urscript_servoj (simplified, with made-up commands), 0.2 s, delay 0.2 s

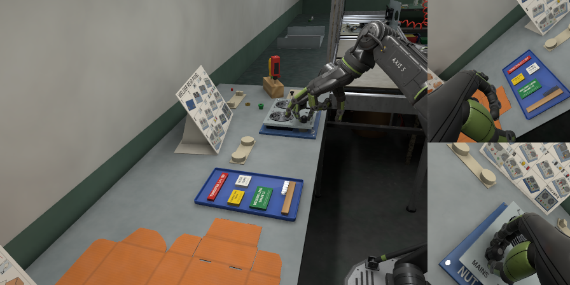R joints 90 68 -103 111 63 -47 40, 496 -283 73, -1 1 -100, 97 24 -1, 19, tips 14 28 124, 24 62 126, 6 61 125, -10 41 57, -22 41 52. L joints 126 69 -90 123 90 -89 54, 404 265 329, -1 -1 -100, -100 1 1, 61, tips 14 -6 125, 19 -31 88, 4 -132 119, -9 -33 68, -19 -34 62. Torso joints 429. Base. Camera 373 1095 690, 33 -82 -47, -94 -34 -7
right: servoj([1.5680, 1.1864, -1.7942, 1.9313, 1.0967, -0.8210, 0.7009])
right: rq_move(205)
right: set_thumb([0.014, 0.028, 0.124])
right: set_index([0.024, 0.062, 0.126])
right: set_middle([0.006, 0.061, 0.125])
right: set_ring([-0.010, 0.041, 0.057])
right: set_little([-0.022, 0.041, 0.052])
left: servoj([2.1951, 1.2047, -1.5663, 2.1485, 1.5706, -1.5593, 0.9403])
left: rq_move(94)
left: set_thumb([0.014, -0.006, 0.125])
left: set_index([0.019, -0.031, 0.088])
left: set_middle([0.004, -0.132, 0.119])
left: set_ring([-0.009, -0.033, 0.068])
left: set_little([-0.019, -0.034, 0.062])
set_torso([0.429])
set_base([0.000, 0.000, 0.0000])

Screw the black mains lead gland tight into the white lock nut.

right: servoj([1.5105, 1.0090, -1.7249, 1.9928, 0.8155, -1.3904, 1.6339])
right: rq_move(245)
right: set_thumb([0.018, 0.044, 0.119])
right: set_index([0.022, 0.051, 0.122])
right: set_middle([0.005, 0.053, 0.122])
right: set_ring([-0.010, 0.042, 0.056])
right: set_little([-0.022, 0.042, 0.050])
left: servoj([2.1955, 1.2048, -1.5662, 2.1468, 1.5710, -1.5595, 0.9387])
left: rq_move(93)
left: set_thumb([0.014, -0.005, 0.125])
left: set_ring([-0.010, -0.033, 0.067])
left: set_little([-0.018, -0.034, 0.062])
